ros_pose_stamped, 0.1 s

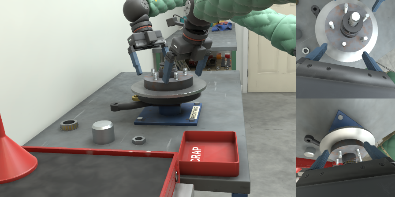R 690 -168 144, -19 39 -90, -90 -44 0, 110. L 625 -33 145, 19 -40 -90, -90 -43 0, 110. Camera 827 935 373, -9 -95 -29, -99 12 -7
right_pose: {position: {x: 0.6900, y: -0.1678, z: 0.1441}, orientation: {x: -0.827, y: 0.516, z: 0.191, w: 0.118}}
right_gripper: {position: 0.1097}
left_pose: {position: {x: 0.6252, y: -0.0325, z: 0.1446}, orientation: {x: 0.824, y: -0.520, z: 0.190, w: 0.120}}
left_gripper: {position: 0.1100}

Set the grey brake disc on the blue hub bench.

right_pose: {position: {x: 0.6910, y: -0.1668, z: 0.1284}, orientation: {x: -0.827, y: 0.516, z: 0.191, w: 0.118}}
right_gripper: {position: 0.1100}
left_pose: {position: {x: 0.6265, y: -0.0345, z: 0.1281}, orientation: {x: 0.827, y: -0.516, z: 0.190, w: 0.119}}
